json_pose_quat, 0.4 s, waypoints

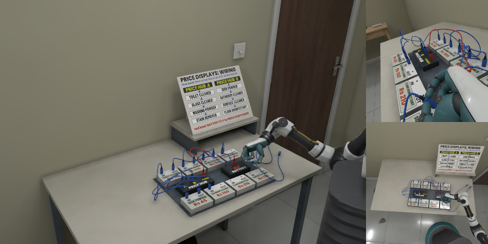R 488 -121 78, -23 72 -66, 94 34 4, 1, tips 17 35 106, 19 57 107, 7 45 63, -10 43 55, -22 42 50. Base. Camera 159 1202 899, 41 -81 -42, -89 -46 2
{"arm": {"position": [0.488, -0.121, 0.078], "rotation": [0.328, -0.516, -0.750, -0.253], "gripper": 0.001, "thumb": [0.017, 0.035, 0.106], "index": [0.019, 0.057, 0.107], "middle": [0.007, 0.045, 0.063], "ring": [-0.010, 0.043, 0.055], "little": [-0.022, 0.042, 0.050]}, "base": [0.000, 0.000, 0.000]}

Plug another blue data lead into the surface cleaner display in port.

{"arm": {"position": [0.489, -0.122, 0.090], "rotation": [0.327, -0.517, -0.750, -0.249], "gripper": 0.000, "thumb": [0.018, 0.041, 0.104], "index": [0.020, 0.050, 0.103], "ring": [-0.010, 0.043, 0.056]}}
